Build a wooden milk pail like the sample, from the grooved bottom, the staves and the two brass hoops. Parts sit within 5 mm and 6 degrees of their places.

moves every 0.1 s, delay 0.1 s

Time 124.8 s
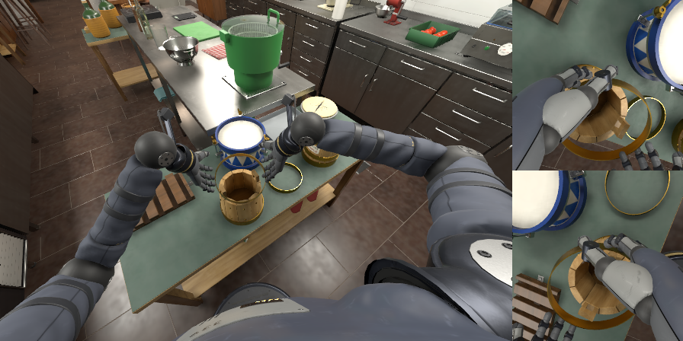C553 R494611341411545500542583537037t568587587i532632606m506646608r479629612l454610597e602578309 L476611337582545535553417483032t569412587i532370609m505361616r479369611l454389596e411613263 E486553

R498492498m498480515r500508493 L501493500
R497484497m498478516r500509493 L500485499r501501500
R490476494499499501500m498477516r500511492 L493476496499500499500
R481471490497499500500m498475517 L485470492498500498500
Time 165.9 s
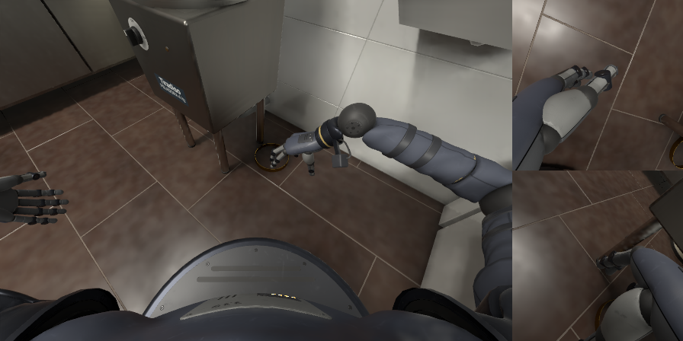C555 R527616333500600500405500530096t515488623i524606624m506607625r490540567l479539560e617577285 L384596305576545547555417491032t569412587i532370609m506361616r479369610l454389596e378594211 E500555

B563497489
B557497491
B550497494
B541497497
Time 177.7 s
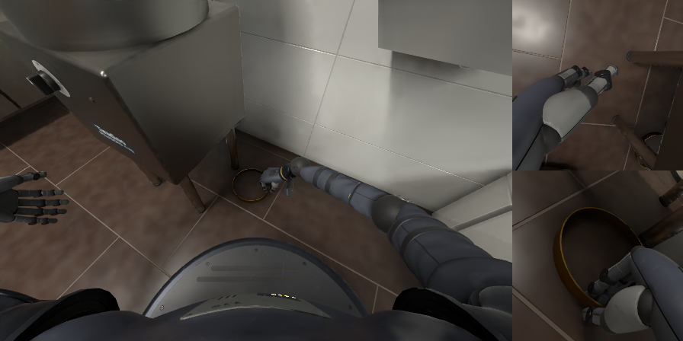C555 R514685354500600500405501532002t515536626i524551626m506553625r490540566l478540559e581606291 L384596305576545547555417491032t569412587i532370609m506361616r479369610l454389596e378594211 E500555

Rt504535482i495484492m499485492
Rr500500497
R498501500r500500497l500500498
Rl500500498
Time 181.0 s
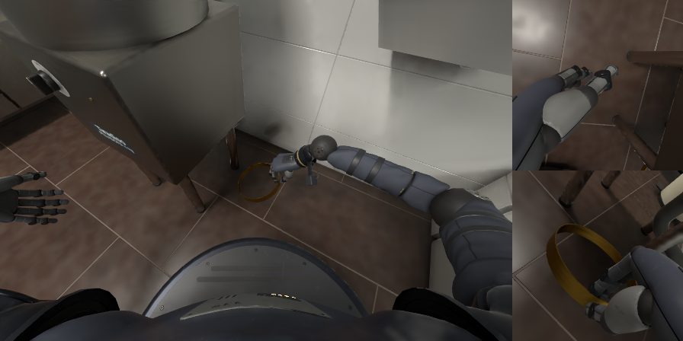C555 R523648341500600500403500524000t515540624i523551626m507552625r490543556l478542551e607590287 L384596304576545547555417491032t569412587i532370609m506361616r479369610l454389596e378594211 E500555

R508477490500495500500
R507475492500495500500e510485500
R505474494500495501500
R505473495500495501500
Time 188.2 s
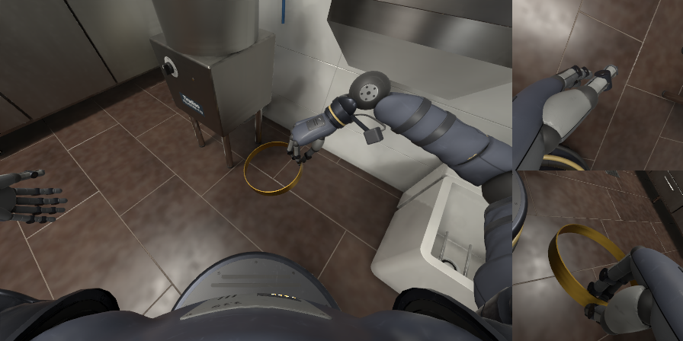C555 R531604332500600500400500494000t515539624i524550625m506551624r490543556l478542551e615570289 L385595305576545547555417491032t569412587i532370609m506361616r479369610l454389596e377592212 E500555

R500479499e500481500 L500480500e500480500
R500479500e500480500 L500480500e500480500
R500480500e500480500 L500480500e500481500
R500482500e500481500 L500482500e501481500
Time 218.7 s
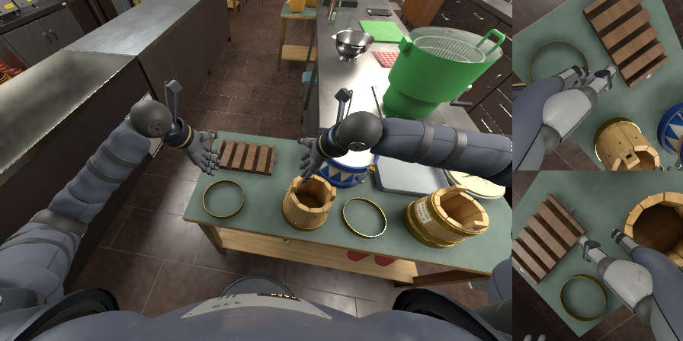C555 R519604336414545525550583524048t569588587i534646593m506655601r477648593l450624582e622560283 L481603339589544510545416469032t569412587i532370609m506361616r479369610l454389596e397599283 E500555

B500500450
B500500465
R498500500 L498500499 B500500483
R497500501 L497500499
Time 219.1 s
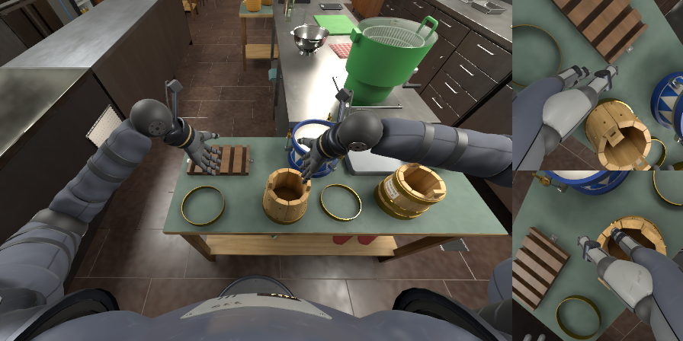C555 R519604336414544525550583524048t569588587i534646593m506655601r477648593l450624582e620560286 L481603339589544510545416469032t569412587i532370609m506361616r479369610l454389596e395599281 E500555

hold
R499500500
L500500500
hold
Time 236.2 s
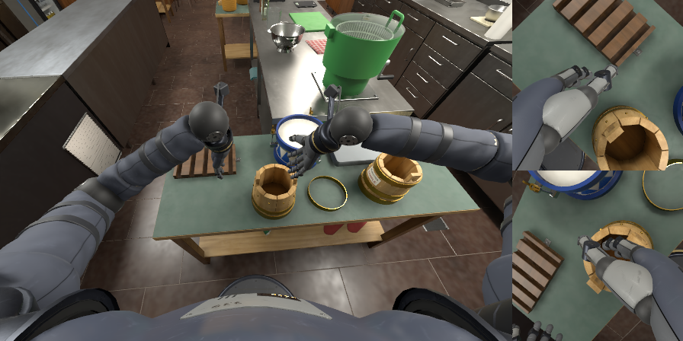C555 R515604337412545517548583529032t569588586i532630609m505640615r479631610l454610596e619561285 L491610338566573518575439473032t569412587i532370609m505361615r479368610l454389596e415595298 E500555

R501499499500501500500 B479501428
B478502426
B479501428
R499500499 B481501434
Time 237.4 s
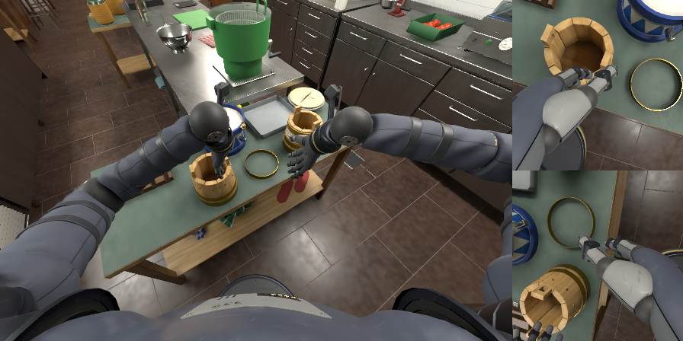C555 R514604337412545517548583529032t569588586i532630609m505640615r479631610l454610596e617561290 L491609338566573518575440473032t569412587i532370609m505361615r479368610l454389596e412595297 E500555

hold
hold
hold
R500500501
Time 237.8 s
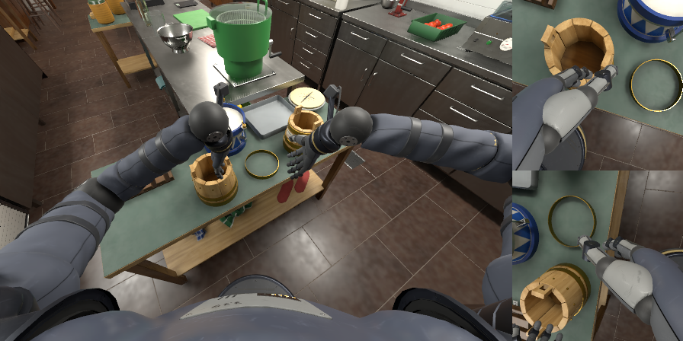C555 R514604337412545517548583529032t569588586i532630609m505640615r479631610l454610596e617561290 L490609338566573518575440473032t569412587i532370609m505361615r479368610l454389596e412595297 E500555

hold
hold
R501502507500501500500 L502502507
R502506518 L504505517500501500500
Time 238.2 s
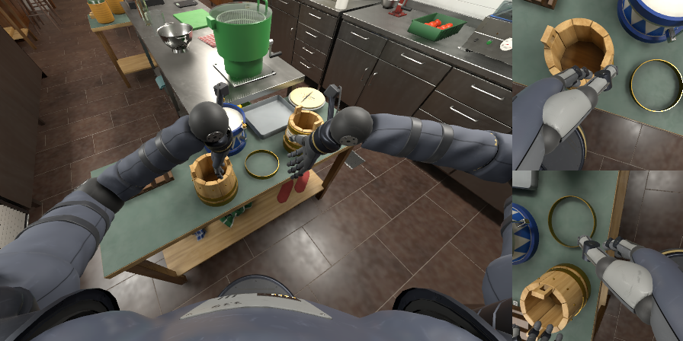C555 R515604338412545517548583529032t569588586i532630609m505640615r479631610l454610596e617561290 L491610338566573518575440473032t569412587i532370609m505361615r479368610l454389596e413595297 E500555

R503511534499501500500 L507510534
R505515548499501500500 L510515549500501500500
R506518557500502500500 L512518558
R506522559 L513521560501501500500e524490515
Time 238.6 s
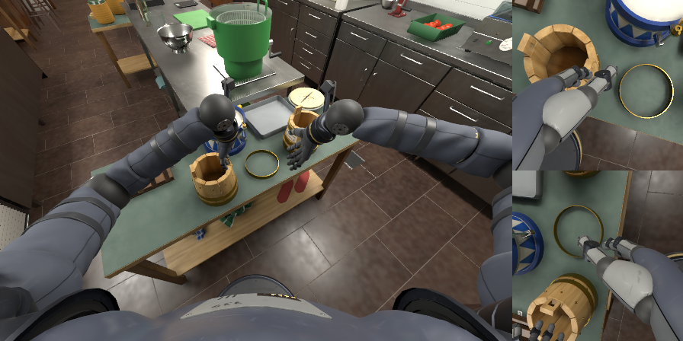C555 R516609354412545518548583527032t569588586i532630609m505640615r479631610l454610596e612564295 L494615354566573517574439472032t569412587i532370609m505361615r479368610l454389596e420593301 E500555

R506528556 L512527558501501500500e527491514
R505536551500502500500 L511535553501501500500e530495511
R504547541 L509546542e529501505
R503555529 L506555530501500500500e526507500
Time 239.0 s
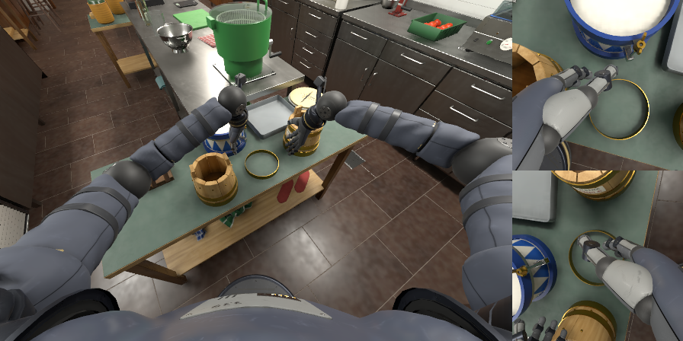C555 R518622377413545520548583526032t569588586i532630609m505640615r479631610l454610596e600571302 L499628378567573515574439470032t569412587i532370609m505361615r479368610l454389596e432591306 E500555

R502559515 L503559516e521512495
R500556505 L501556505
R500541500 L500542500
R500525499 L500526499
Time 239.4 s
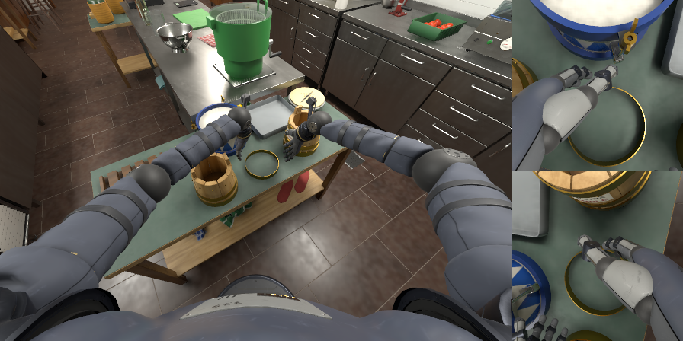C555 R519646383413545520548583526032t569588586i532630609m505640615r479631610l454610596e592582303 L500652384567573515574439470032t569412587i532370609m505361615r479368610l454389596e439596304 E500555

R500512500 L500512499
L500504499500500500500
hold
hold
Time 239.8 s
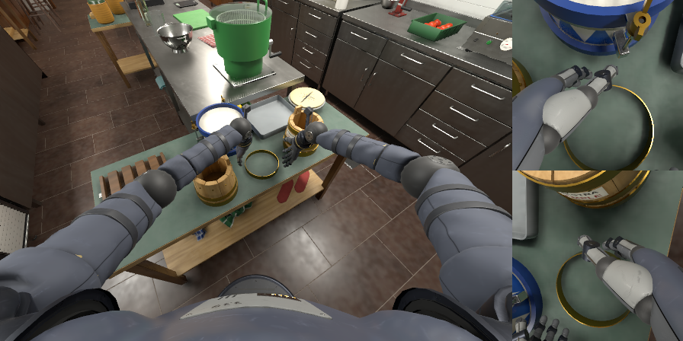C555 R519651383413545520549583526032t569588586i532630609m505640615r479631610l454610596e590584303 L501656384567573515573439470032t569412587i532370609m505361615r479368610l454389596e440597303 E500555

hold
hold
hold
L499500500
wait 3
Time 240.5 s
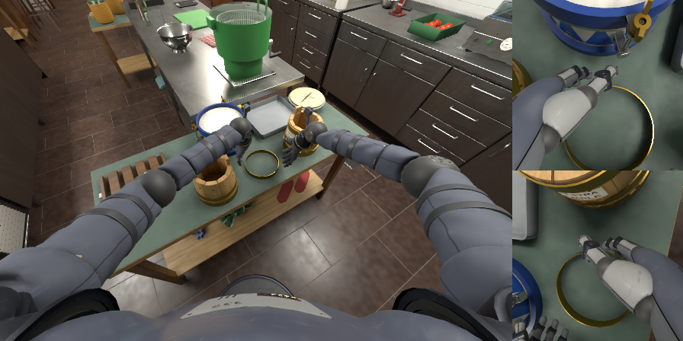C555 R519651383413545520549583526032t569588586i532630609m505640615r479631610l454610596e591583303 L500656384567573516573439470032t569412587i532370609m505361615r479368610l454389596e440597303 E500555

R499505499 L500504500
R499510499 L501510500
R498516500 L501516499
R499518501501501501500 L501519499
R497516500 L503516500
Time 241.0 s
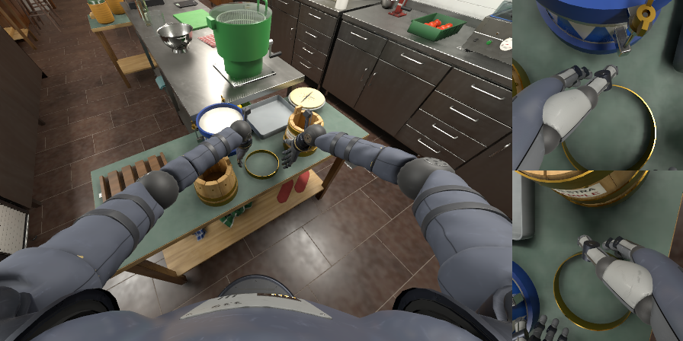C555 R519656383413544521549583526032t569588586i532630609m505640615r479631610l454610596e588587302 L500661384567573516573439469032t569412587i532370609m505361615r479368610l454389596e443598302 E500555

R496511499500500500500 L505511500
R494505500 L506505499
R492502500 L507501499
R491501500 L508500500
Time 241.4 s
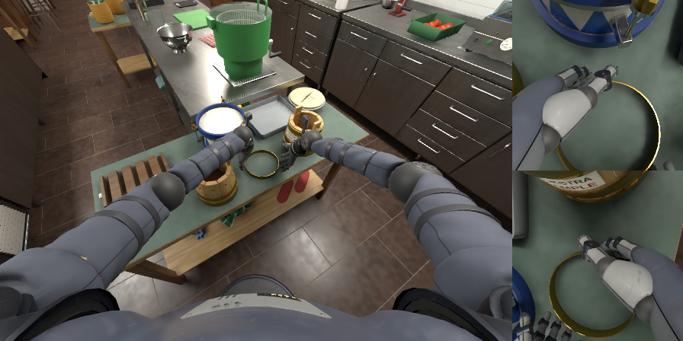C555 R516660384413544521548583526032t569588586i532630609m506640615r479631610l454610596e585588303 L503665384567573516573439470032t569412587i532370609m505361615r479368610l454389596e446598302 E500555

R491500500 L509500500
R490501500m500499500 L509500500
R490500500m500497501r500497502 L508499500m501503503r500503502
R492498499 L507497500m501505505r500505503
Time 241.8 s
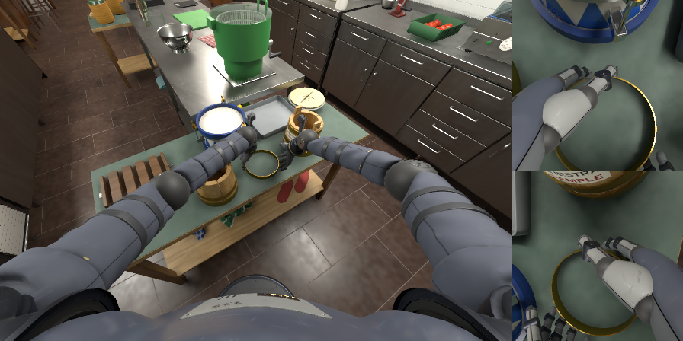C555 R515660384414546521550582526034t569588586i532630609m506643613r479635608l454610596e583588304 L505665384566574516574440470034t569412587i532370609m505357612r479365607l454389596e449598303 E500555

R493495499m499495504r500494504 L506494500m501506506r500507505
R494490499m499494505r500493504 L505489499m501508507r500508506
R494485499m500493506r500492505 L505486499r501509506
R494488499m500492506r501491506 L505489499m501510507r501509507
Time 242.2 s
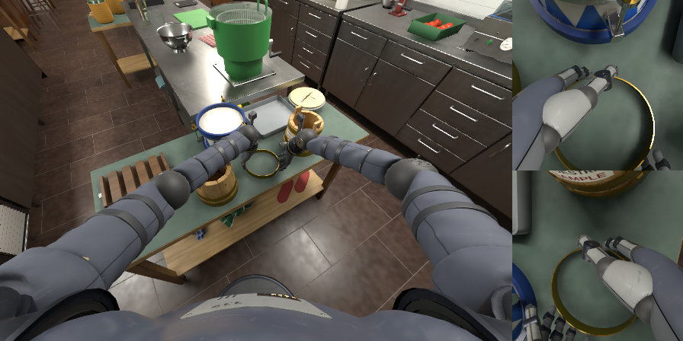C555 R514658383414546521551582526034t569588586i532630609m505643612r479635607l454610596e585586304 L505663384565574516575441470034t569412587i532370609m505356612r478365607l454389596e448597303 E500555

Rm500491507r501491507 Lr501509507
Rm500491507r501491507 Lm501510507r501509507
Rm500490507r501490507 Lr501510507
Rm500490507r501490507 Lm501510507
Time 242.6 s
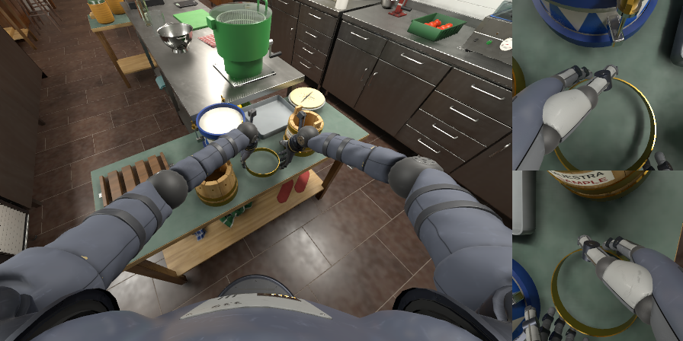C555 R515656384414547521551582526033t569588586i532630609m505642613r479634608l454610596e585586304 L505661384565574516575441470033t569412587i532370609m505358614r479367608l454389596e447597303 E500555

R492496499m500490507r501490508 L507496498r501510507
R492489499m500490507r501490508 L508490498m501511507r501510507
R492481499 L508482499r502511507e494495504
R492470499m500489507r501489507 L508471500m501511507
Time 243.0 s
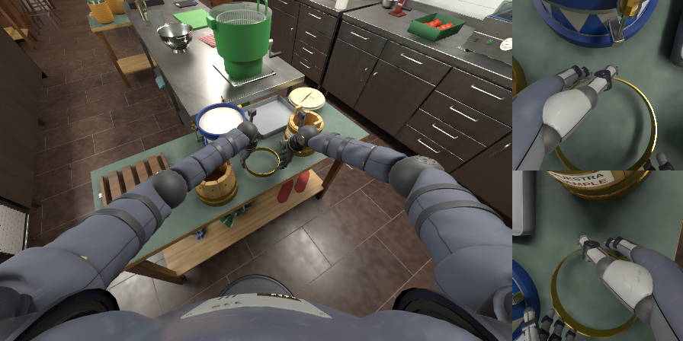C555 R515654384414547521551582526033t569588586i532630609m506641614r479633609l454610596e587584304 L505659384565575516575441470033t569412587i532370609m505359614r478368609l454389596e446596304 E500555

R491461498r501489507 L508461499m501511507
R491454499m500489507r501489507 L508456498
R490453498 L508454498m501511507
R489453497r502489507e509479503 L507454497
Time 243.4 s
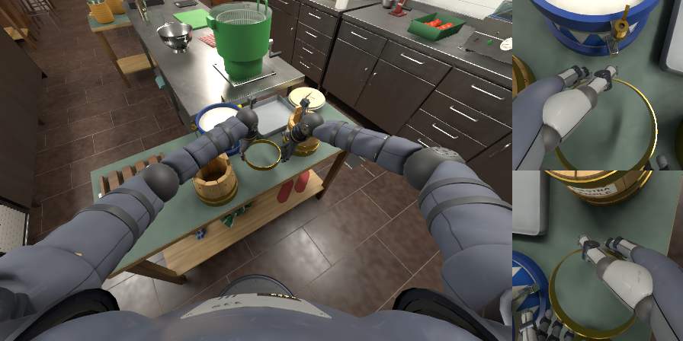C555 R515638384415548522552582526032t569588586i532630609m506639615r479632610l454610596e592576305 L504644384564575516576442470032t569412587i532370609m506360615r479368610l454389596e441592306 E500555

R486453496 L504453496r501510507
R481454493 L499456493e485488505
R476457489m499490507 L493458489r501511507e480491503
R469462485 L485463484500501495500e473496499
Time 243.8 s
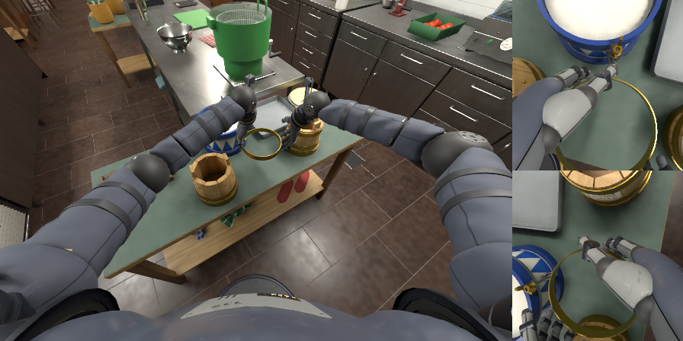C555 R512620382415548522552582525032t569588586i532630609m506639615r479631610l454610596e594567307 L501626382564575516576442470032t569412587i532370609m506360614r479368609l454389596e434587308 E500555

R463468481 L478468480500501493500
R458476478 L472475478500502491500m500512508
R455482476m499490507 L469480476499502490500
R454487475r501489507 L466485475499501488500r502512508
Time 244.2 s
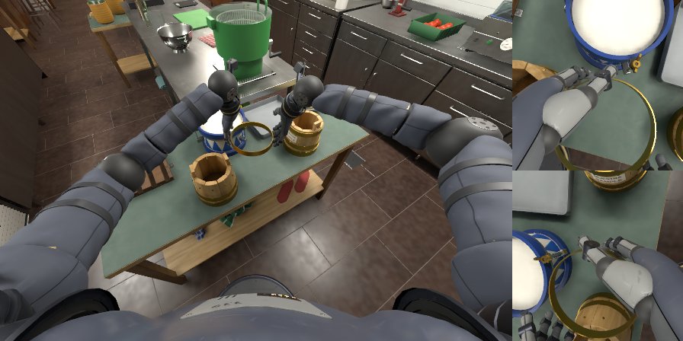C555 R500609374415548522552581526032t569588586i532630609m506640615r479632610l454610596e591563309 L489613375568571516572438470032t569412587i532370609m506360615r479368610l454389596e418588304 E500555

R454489475 L465487475500501487500
R454490474 L464488475500501487500e455508469
R454490474 L464488475500502486500e457504467
R454491474m499489507r501488507 L464488474499502486500
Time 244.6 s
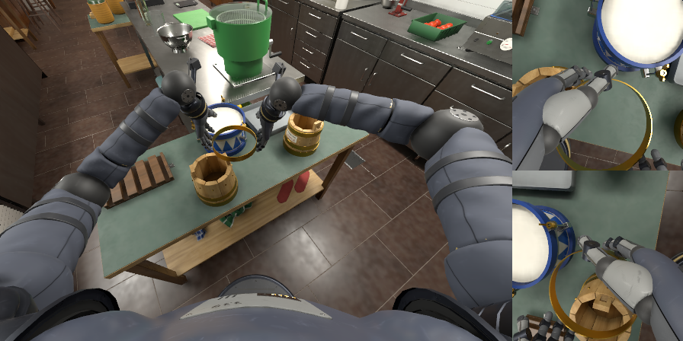C555 R485606364415548522552581526032t569588586i532630609m506640615r479632610l454610596e582561313 L471608365577562517564429471032t569412587i532370609m506360615r479368610l454389596e399591291 E500555

R455492475 L465490475499501487500
R457498476r501488508 L468497477500501488500m499513508
R462505479m499489507 L473504479500502488500
R473511485 L485511486500502490500
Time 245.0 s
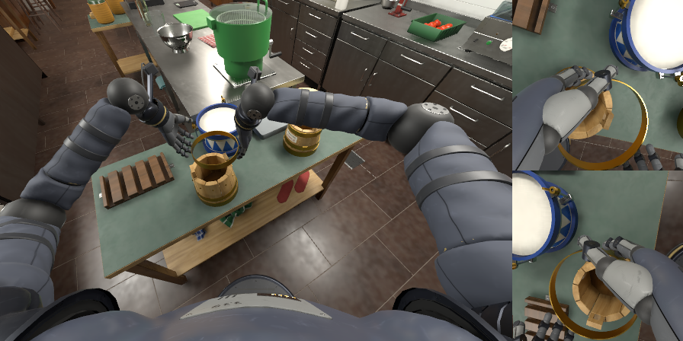C555 R470605355415548522552581526032t569588586i532630609m506640615r479632609l454610596e572562316 L454605355584552516554421471032t569412587i532370609m506360615r479368610l454389596e385591276 E500555

R484513492r502487508 L498514493500501492500m499513508r501512508
R491509497 L506510497
hold
hold
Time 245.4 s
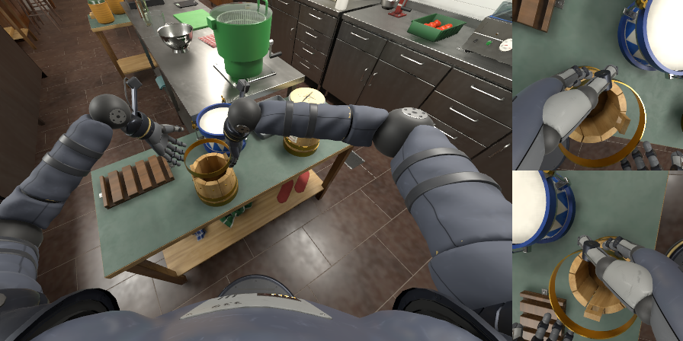C555 R466610352415548522552581526032t569588586i532630609m506640615r479631610l454610596e570564316 L449610353586548516551419471032t569412587i532370609m506361615r479369610l454389596e382592271 E500555

Lr501512507
R491498498 L508500498
R491503498 L508505499m499512508
R491509498500499504500 L509511499500501494500
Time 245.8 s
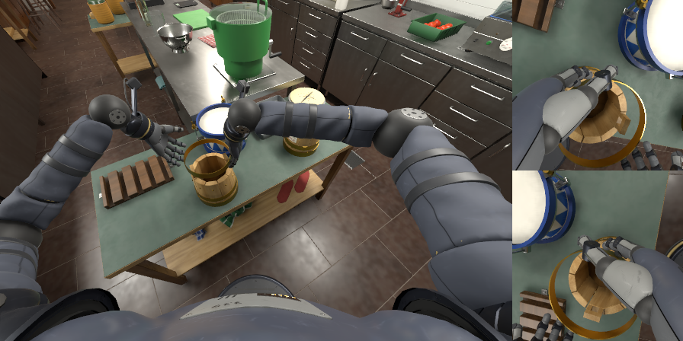C555 R466610353415548522552581526032t569588586i532630609m506640615r479631610l454610596e570565316 L449610353586548516551419471032t569412587i532370609m506361615r479369610l454389596e382592271 E500555

R491517497r502487508 L508520498
R490522497501499504500m499488507 L507526497500501494500m499512508
R490524497 L507527497
R491522498500499504500 L508524498
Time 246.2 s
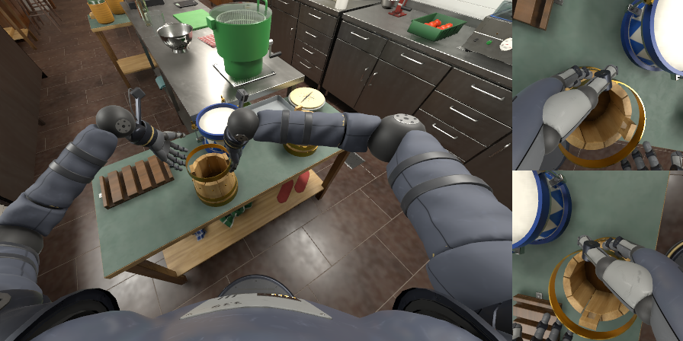C555 R465619352416549522554580526032t569588586i532630609m506639615r479631610l454610596e568570315 L449619353587547516550418471032t569412587i532370609m506360615r479369610l454389596e383595268 E500555

R492518498 L510520498
R493513498m499489507 L510515498m498513508
R492509498 L509511498r501511507
R492506498 L509509498
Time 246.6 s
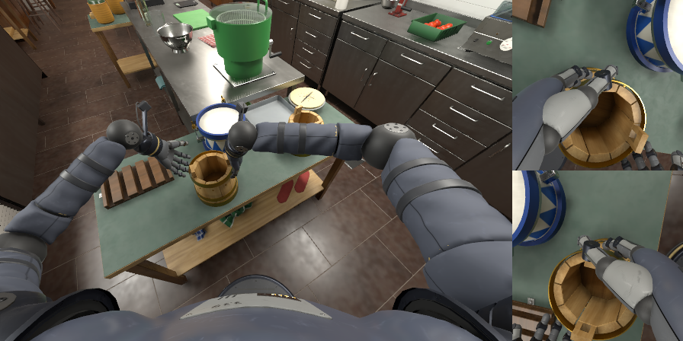C555 R465627352416550521554580526032t569588586i532630609m506639615r479631610l454610596e567573314 L449627353587547516549418471032t569412587i532370609m505361615r479369610l454389596e383597266 E500555

R492504498m499490507r502488508 L509506498
R492503498 L509504498
R492502498 L509504498m499512507
R492501498 L510503498r502510506
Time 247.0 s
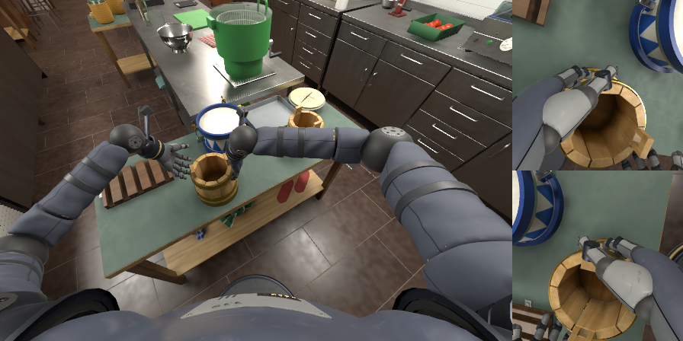C555 R465630352416550521554580526032t569588586i532630609m506639615r479631610l454610596e567574314 L449629353587547516549418471032t569412587i532370609m505361616r479370611l454389596e384598265 E500555

hold
L509501499m499511507
L509501499r501509506
hold
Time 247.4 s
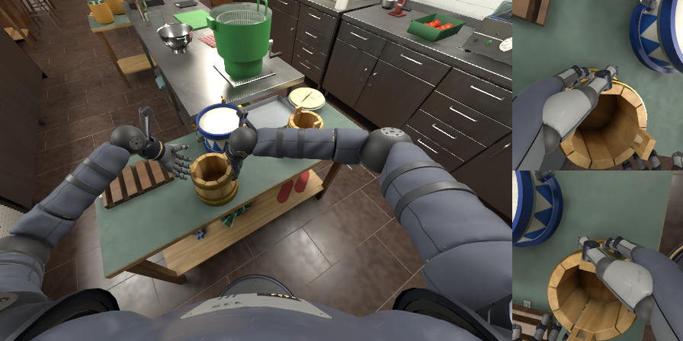C555 R465630352416550521554580526032t569588586i532630609m506639616r480631611l454610596e567575314 L449630353587547516550418471032t569412587i532370609m506361616r479370611l454389596e384598266 E500555

R493499498 L508501499
R499498498m498491506 L501500499r501509506
R506497498r501489507e514500498 L494499499m499510507r501508506
R509496499e516499498 L491498499
R509495499m499496503r501495503e514499498 L492496499m499505503r501503502
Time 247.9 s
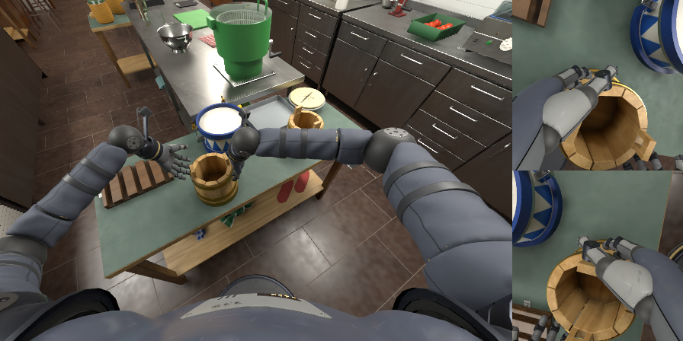C555 R468629352415548521553581526029t569588586i532630609m505633620r480624615l454610596e571574313 L446630352588545515548417471029t569412587i532370609m505367620r479375615l454389596e383597264 E500555

R508490499m499500500r501499500e512497498 L493491499m499501501
R507484498m501506496r500505497e510492500 L494485498m500496497r499494496
R508472494500500501500m501508494r499509494 L496472495m501492495r499492495
R511461488r499508495 L497460489m501492495r499493495
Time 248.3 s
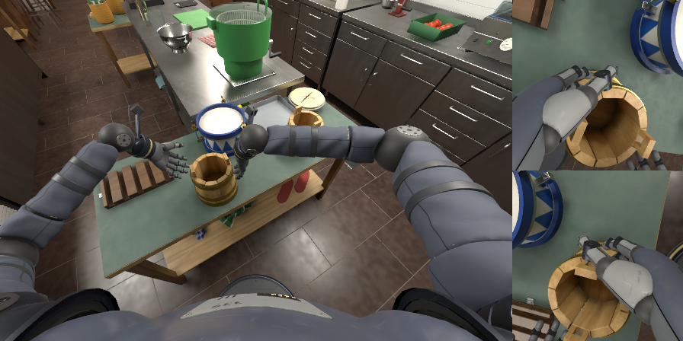C555 R471624351414546521551582526029t569588586i532630609m505634619r480624615l454610596e575570313 L444624352589543515546416471029t569412587i532370609m505367620r480374614l454389596e380594263 E500555

R519455479500500501500r499505496 L496454479m501495496e482476492
R525456468 L496455469m500498498
R528463462500500501500 L496461463500500501500
R528472463m500501500 L497470463
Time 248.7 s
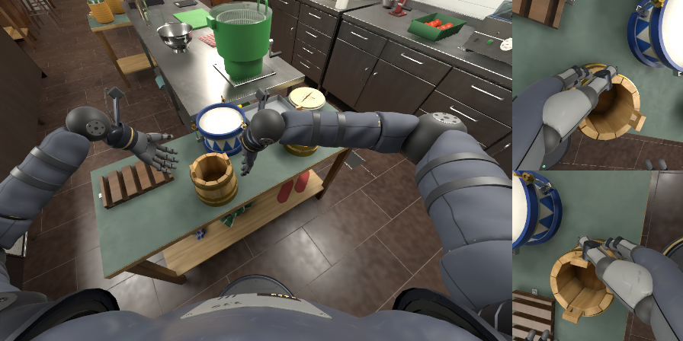C555 R479605341413545521550583526032t569588586i532630609m505639615r479631610l454610596e587562311 L442606342589544516546416471032t569412587i532370609m506361615r479369610l454389596e372584257 E500555

R522482472500499501500 L497481473
R514490483 L497489484
R506496493 L498496494
L499499499
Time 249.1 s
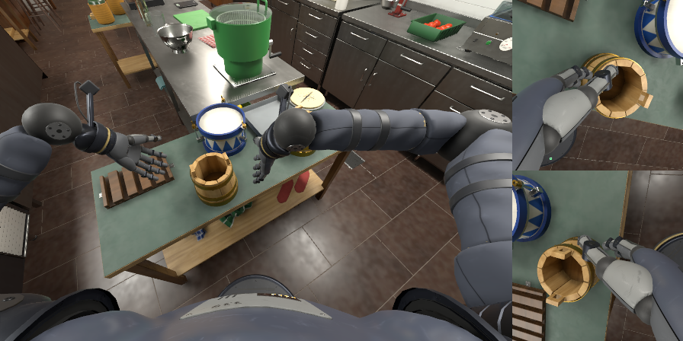C555 R488598330413544521549583527032t569588586i532630609m505640615r479631610l454610596e595559308 L440598332588544516547417471032t569412587i532370609m505361615r479369610l454389596e367577251 E500555

hold
R500500500
hold
hold
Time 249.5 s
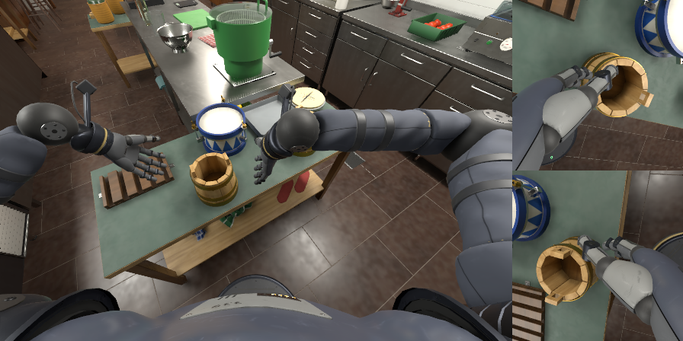C555 R488598330413545520549583527032t569588586i532630609m505640615r479631610l454610596e595559308 L440598331588544515547417471032t569412587i532370609m505361615r479369610l454389596e367577251 E500555

hold
hold
hold
hold
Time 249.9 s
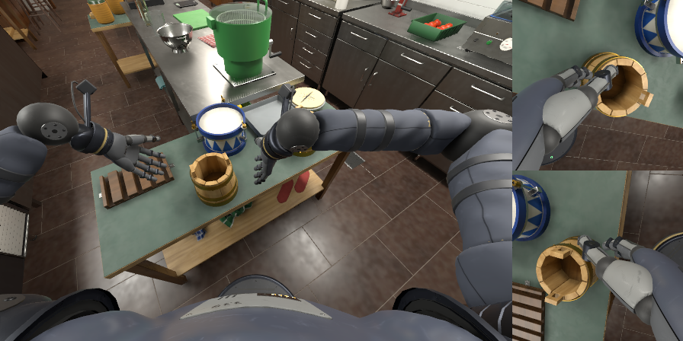C555 R488598330413544520549583527032t569588586i532630609m505640615r479631610l454610596e595559308 L440598331588544515547417471032t569412587i532370609m505361615r479369610l454389596e367577251 E500555

hold
hold
hold
hold
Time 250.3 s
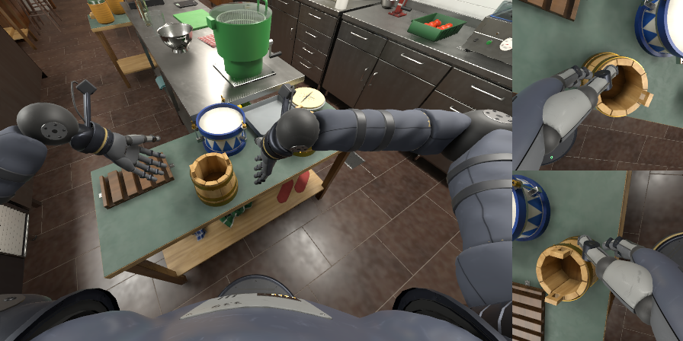C555 R488598330413544520549583527032t569588586i532630609m505640615r479631610l454610596e595559308 L440598332588544515547417471032t569412587i532370609m505361615r479369610l454389596e367577251 E500555

done
